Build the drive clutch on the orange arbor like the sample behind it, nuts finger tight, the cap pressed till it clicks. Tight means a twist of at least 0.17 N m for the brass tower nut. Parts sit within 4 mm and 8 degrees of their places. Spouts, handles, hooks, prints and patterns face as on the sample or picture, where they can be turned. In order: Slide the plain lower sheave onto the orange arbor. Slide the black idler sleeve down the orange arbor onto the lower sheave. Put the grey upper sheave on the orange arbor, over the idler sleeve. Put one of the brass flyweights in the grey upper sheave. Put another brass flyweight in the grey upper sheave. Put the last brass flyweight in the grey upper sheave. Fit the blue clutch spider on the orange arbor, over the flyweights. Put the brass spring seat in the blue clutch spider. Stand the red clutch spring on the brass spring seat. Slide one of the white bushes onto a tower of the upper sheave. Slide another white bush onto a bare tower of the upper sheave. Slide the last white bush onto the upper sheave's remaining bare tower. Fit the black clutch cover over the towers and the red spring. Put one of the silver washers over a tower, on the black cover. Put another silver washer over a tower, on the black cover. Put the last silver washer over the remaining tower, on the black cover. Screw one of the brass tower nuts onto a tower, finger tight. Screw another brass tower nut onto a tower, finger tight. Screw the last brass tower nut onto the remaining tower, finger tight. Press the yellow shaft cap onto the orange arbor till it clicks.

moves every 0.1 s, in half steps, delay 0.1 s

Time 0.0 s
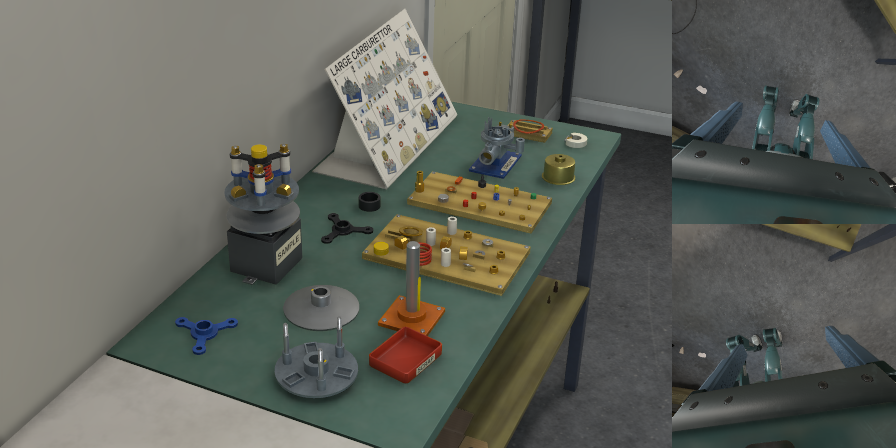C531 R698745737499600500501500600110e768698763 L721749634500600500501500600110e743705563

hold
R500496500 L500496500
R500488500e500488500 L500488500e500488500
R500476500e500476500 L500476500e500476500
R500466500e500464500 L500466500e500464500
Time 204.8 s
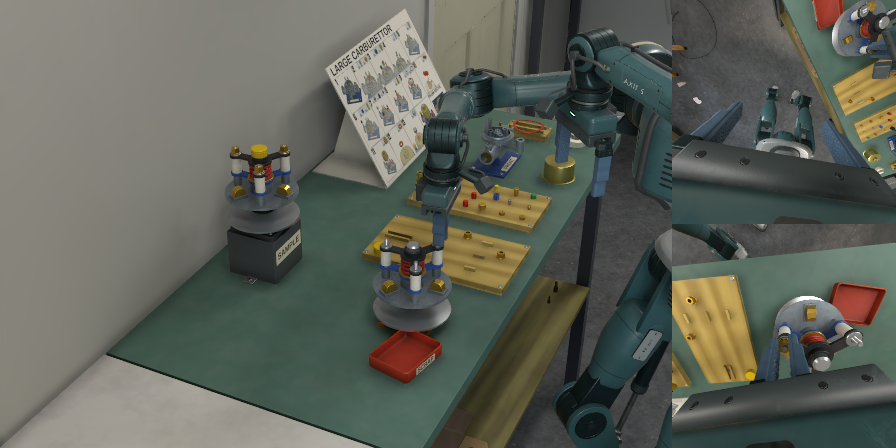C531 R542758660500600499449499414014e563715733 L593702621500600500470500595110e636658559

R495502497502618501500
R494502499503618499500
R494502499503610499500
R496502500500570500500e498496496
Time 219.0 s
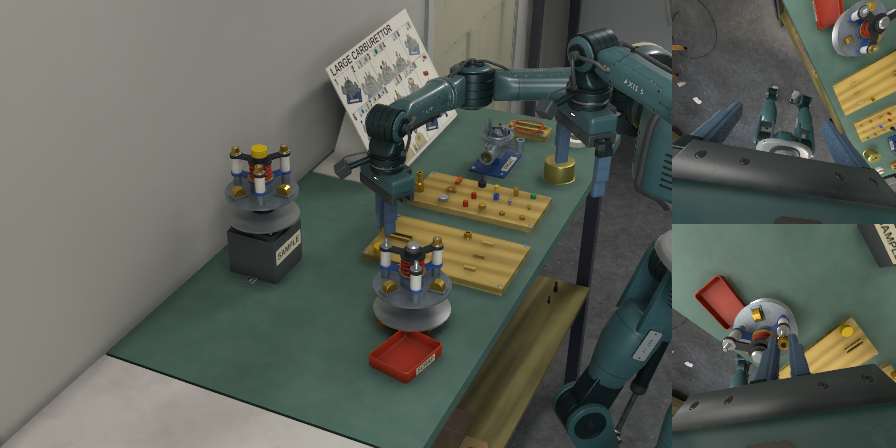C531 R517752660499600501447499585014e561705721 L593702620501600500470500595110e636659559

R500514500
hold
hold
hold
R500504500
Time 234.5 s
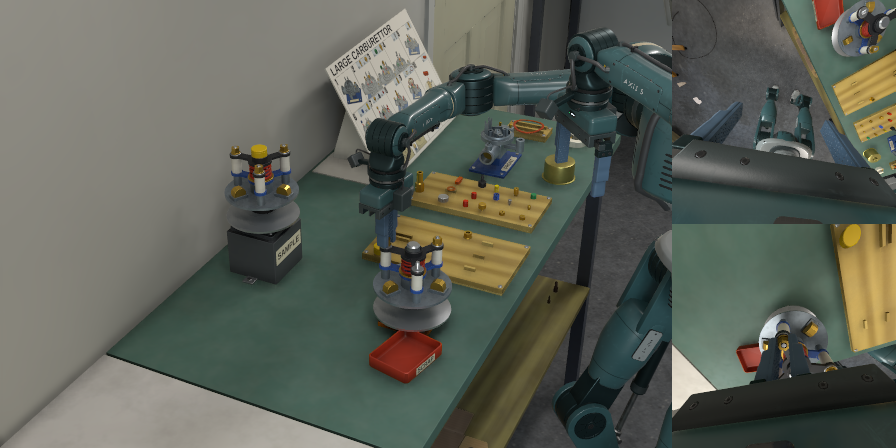C531 R517757660499600500574500567014e561708721 L593702621501600500470500595110e636659559

R500500500502616501500
R500500500502616501500
R499502502502618501500
R497502501502618501500
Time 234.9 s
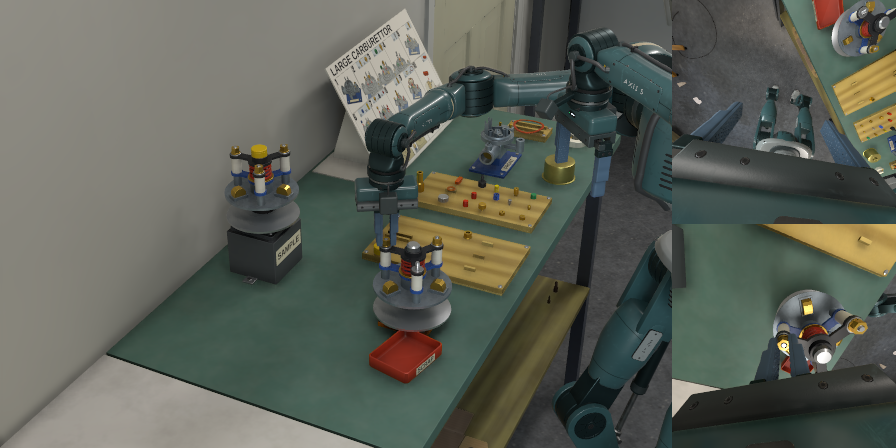C531 R517757660499600500599501487014e561709721 L593702620501600500470500595110e636659559

R497500501502618501500
R498500499501618503500
R497500501501618503500
R499500502501618503500
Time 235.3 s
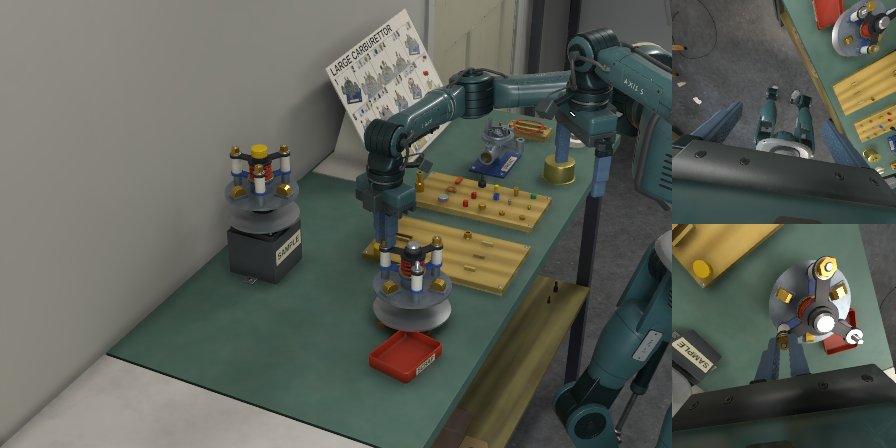C531 R517757660499600500553500415014e561709721 L593702620501600500470500595110e636659559

R499500502502618501500
R499500502502618501500
R499500502502618501500
R499500502503618502500
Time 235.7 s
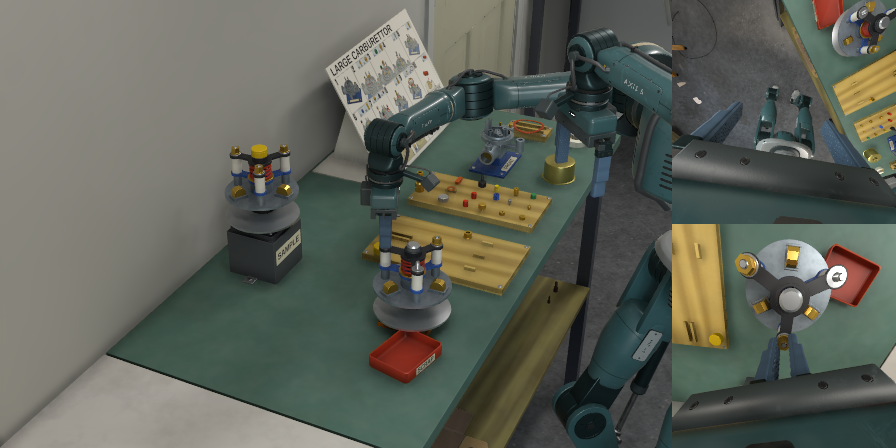C531 R517758660499600499470499405014e561710721 L593702620501600500470500595110e636659559

R499500502503618502500
R499500502502618501500
R501500503502618501500
R502500501502618501500
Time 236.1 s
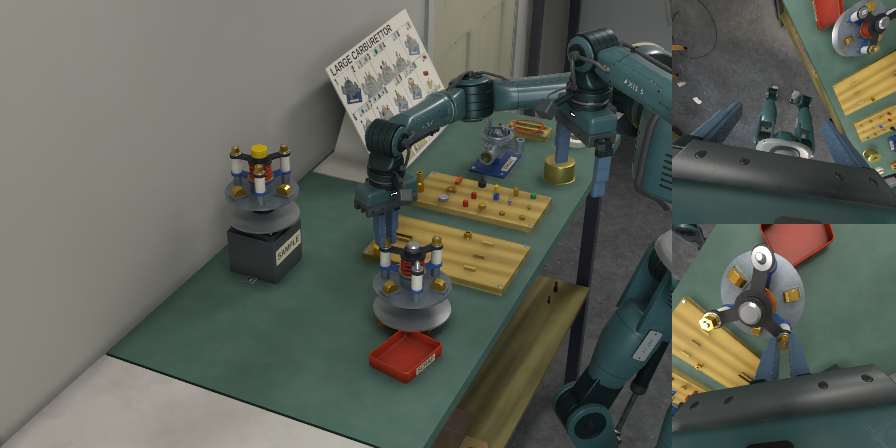C531 R517758660499600500407499462014e561712721 L593702620501600500470500595110e636659559

R500500500502618501500
R500500500500590500500
R500500500500546500500
hold
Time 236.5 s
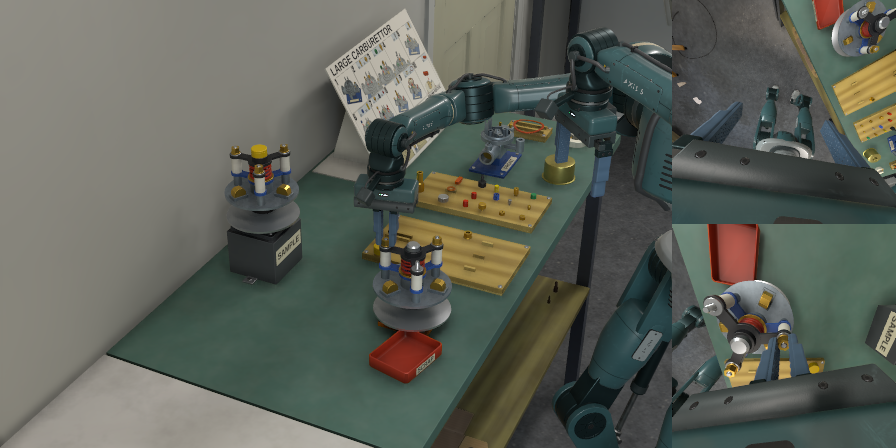C531 R517758660499600500406499533014e561712721 L593702620501600500470500595110e636659559

hold
hold
R500500500502498501510
R500500500502500501509
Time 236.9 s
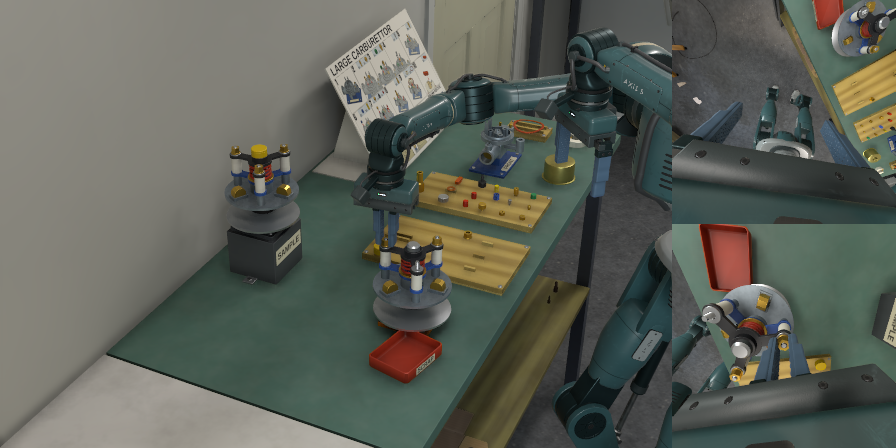C531 R517758660499600500406499535016e561712721 L593702620501600500470500595110e636659559

hold
hold
R500500500500472500500
R500500500500426500500
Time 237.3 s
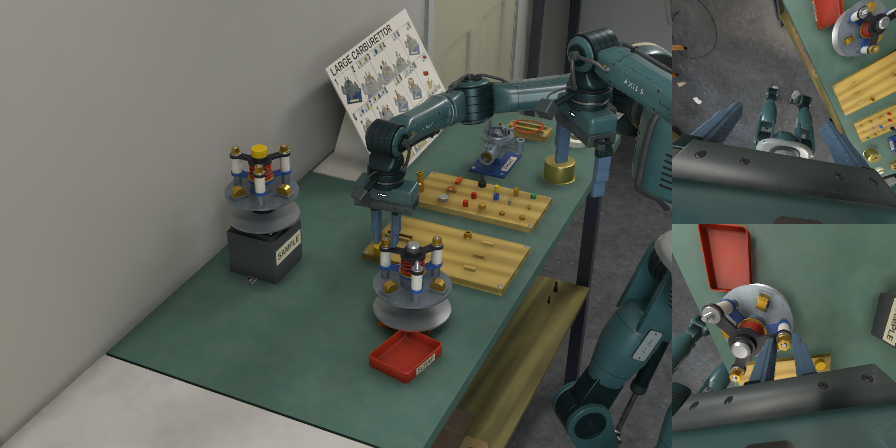C531 R517758660499600501404499528023e561712721 L593702620501600500470500595110e636659559

R500500500500394500500
R498500499500384500500
R498500499500384500500
R498500499500384500500
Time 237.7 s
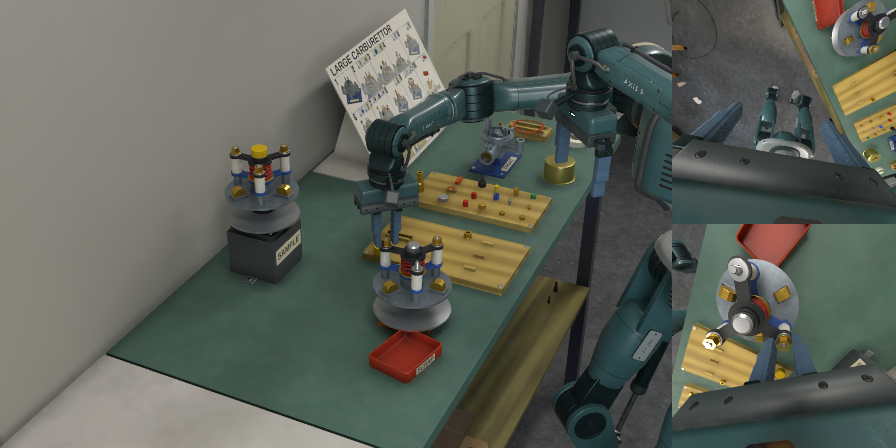C531 R517758660499600501414499449023e561711721 L593702620501600500470500595110e636659559

R500500500501382498500
R500500500501382498500
R500500500500382500500
R498500499500382500500
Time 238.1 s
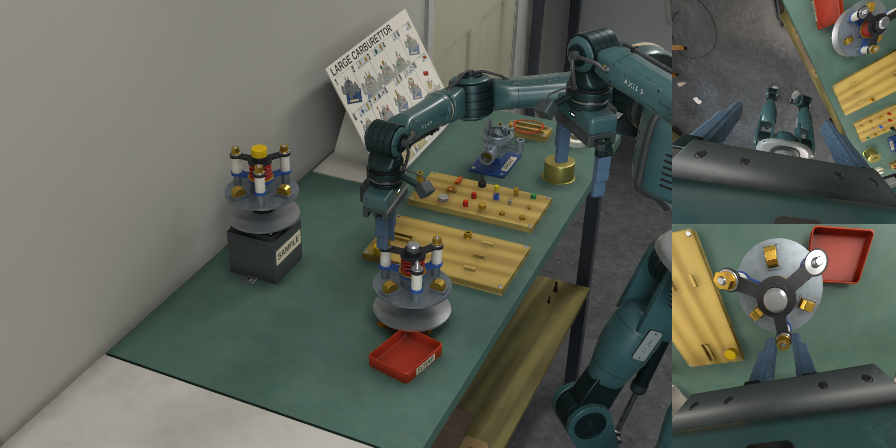C531 R517758660499600501483501401023e561710721 L593702620501600500470500595110e636659559

R500500500500382500500
R501500498500382500500
R501500498500382500500
R501498498500382500500
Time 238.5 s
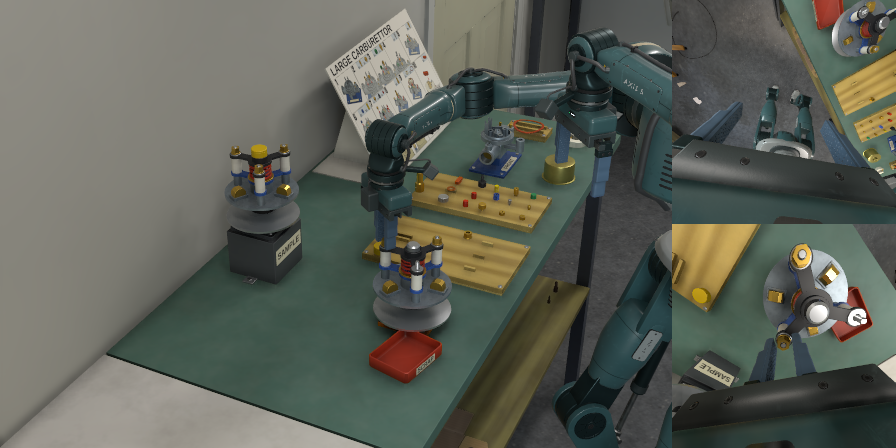C531 R517758660499600501565501424023e561709721 L593702620501600500470500595110e636659559

R501500498500382500500
R500500500501382498500
R500500500501382498500
R500500500500384500500
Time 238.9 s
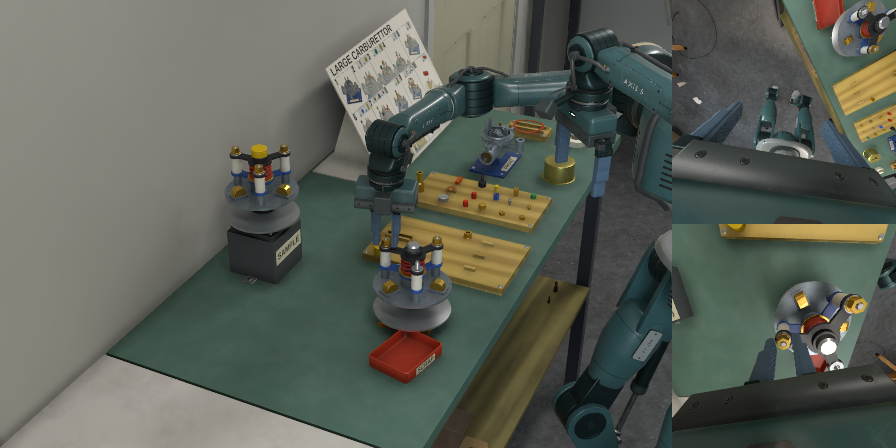C531 R517758660499600501600501501023e561708721 L593702620501600500470500595110e636659559

R502500501500382500500
R502500501500382500500
R500500500500382500500
R500500500501382498500
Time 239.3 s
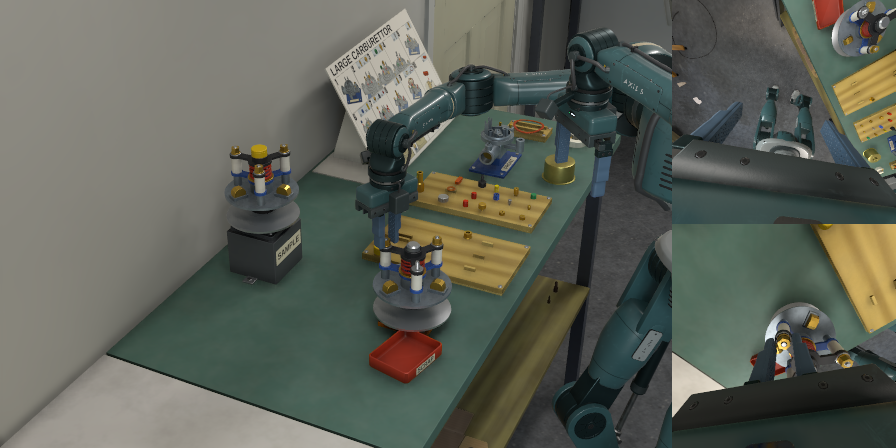C531 R517758660498600501563501577023e561708722 L593702620501600500470500595110e636659559

R502500501501382498500
R502500501500382500500
R499500502500410500500
R500500500500456500500
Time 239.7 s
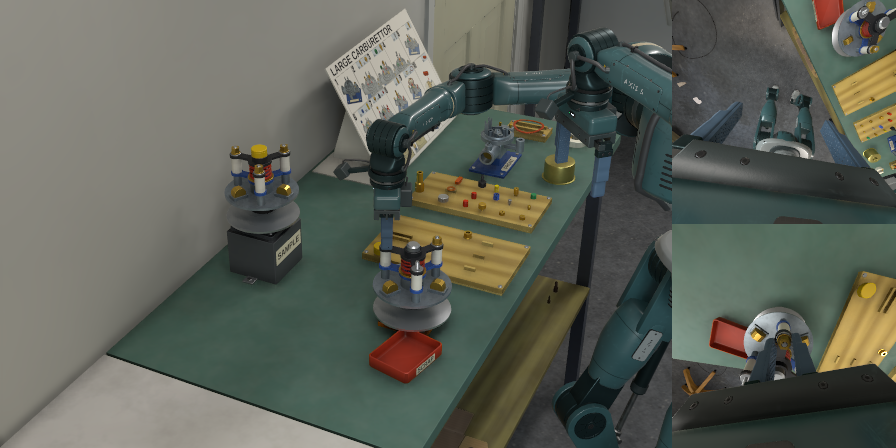C531 R517758660499600501489499599023e561707722 L593702621501600500470500595110e636659559

R500500500500488500500
hold
hold
R500500500500500500485
hold
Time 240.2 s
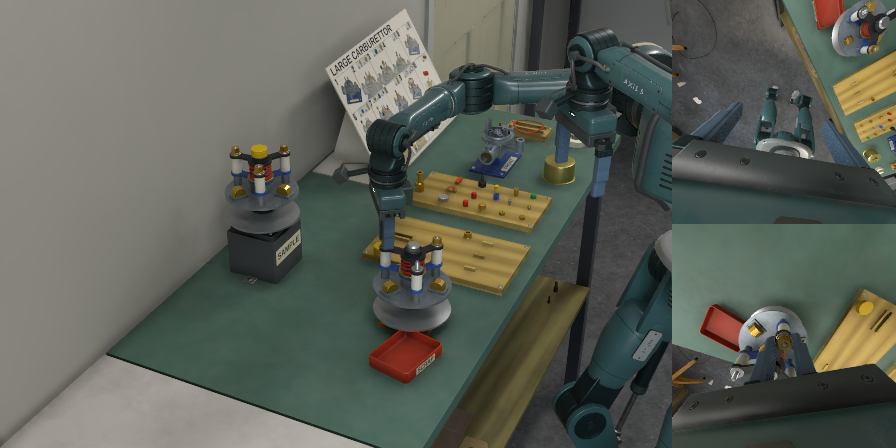C531 R517758660499600501483499599023e561707722 L593702620501600500470500595110e636659559

hold
hold
hold
hold
R500500500500526500500
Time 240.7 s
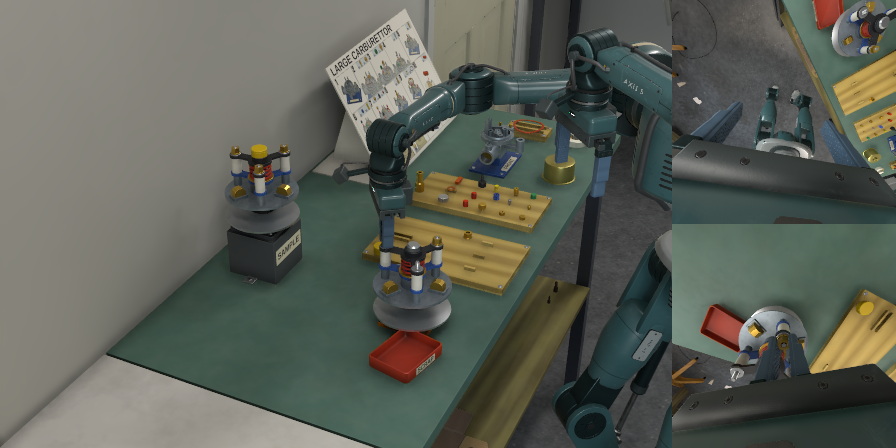C531 R517758660499600500483500599014e561707722 L593702620501600500470500595110e636659559

R501500498500572500500
R501500498500606500500
R499500497502616501500
R498500499502618501500
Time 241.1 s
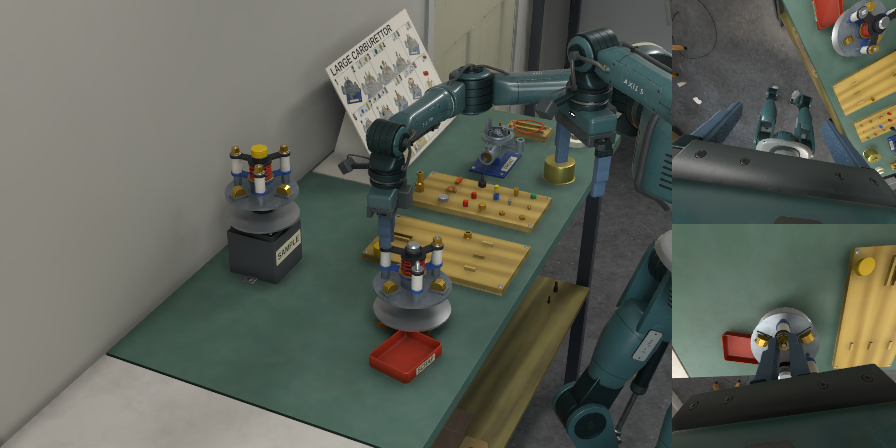C531 R517758660499600500548500588014e561708722 L593702621501600500470500595110e636659559

R498502499502618501500
R498502499500618500500
R498500499500618500500
R498500499502618501500
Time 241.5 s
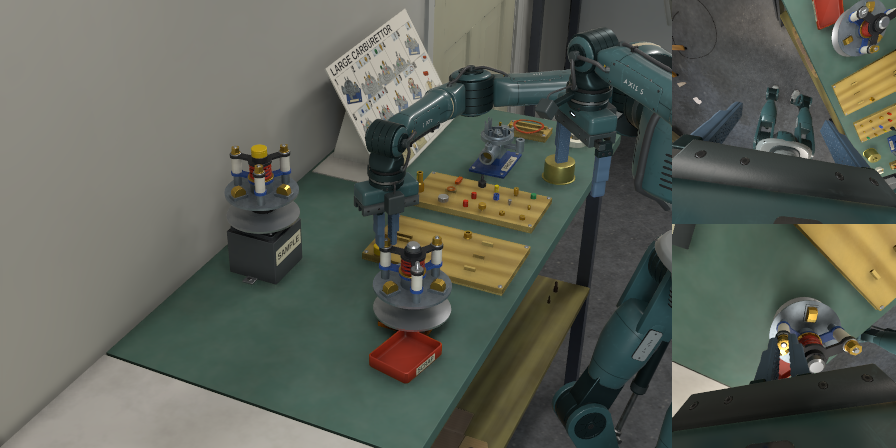C531 R517758660499600500598501519014e561708721 L593702621501600500470500595110e636659559

R498500499502618501500
R499500502500618500500
R499500502500618500500
R499500502502616501500
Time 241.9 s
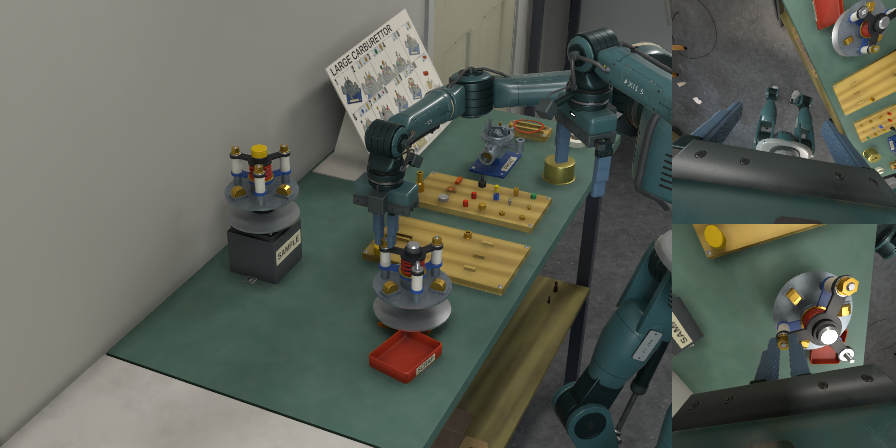C531 R517758660499600500578501437014e561709721 L593702620501600500470500595110e636659559

R499500502502616501500
R499500502502618501500
R499500502502618501500
R499500502502618501500
